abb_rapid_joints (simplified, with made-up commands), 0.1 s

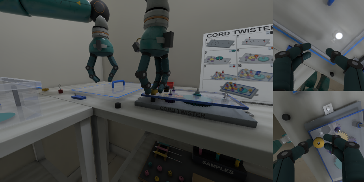R joints 145 25 -93 89 111 -74 110, 430 131 53, 4 3 -100, 95 -32 3, 23, tips 0 -20 145, 12 19 146, -12 20 147. L joints 105 100 -64 115 -76 91 -14, 458 350 71, -1 0 -100, 56 -83 0, 33, tips 0 26 145, 12 -25 147, -12 -24 146. Torso joints 307. Base. Head 28 12. Camera 169 44 102, 86 46 -21, 47 -88 0
T_ROB_R: MoveAbsJ [144.7,24.6,-93.4,89.4,110.9,-74.0,109.7], v10, fine, tool0;
T_ROB_R: g_MoveTo 22.7;
T_ROB_R: Set_thumb [0.0,-20.1,145.0];
T_ROB_R: Set_index [11.5,19.2,146.2];
T_ROB_R: Set_middle [-11.5,20.2,146.7];
T_ROB_L: MoveAbsJ [105.4,99.8,-63.7,114.5,-75.9,91.1,-14.2], v10, fine, tool0;
T_ROB_L: g_MoveTo 32.9;
T_ROB_L: Set_thumb [0.0,25.5,145.1];
T_ROB_L: Set_index [11.5,-24.5,146.6];
T_ROB_L: Set_middle [-11.5,-24.5,146.5];
Set_torso [307.2];
Set_base [0.0,0.0,0.0];
Set_head [28.0,11.9];

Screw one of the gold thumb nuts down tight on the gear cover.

T_ROB_R: MoveAbsJ [141.3,25.2,-89.6,89.0,108.8,-76.9,80.3], v200, fine, tool0;
T_ROB_R: g_MoveTo 22.6;
T_ROB_R: Set_thumb [0.0,-19.6,144.9];
T_ROB_R: Set_index [11.5,19.4,146.1];
T_ROB_R: Set_middle [-11.5,20.3,146.6];
T_ROB_L: g_MoveTo 33.0;
T_ROB_L: Set_thumb [0.0,25.6,145.0];
T_ROB_L: Set_index [11.5,-24.6,146.5];
T_ROB_L: Set_middle [-11.5,-24.6,146.4];
Set_base [0.1,-0.2,0.0];
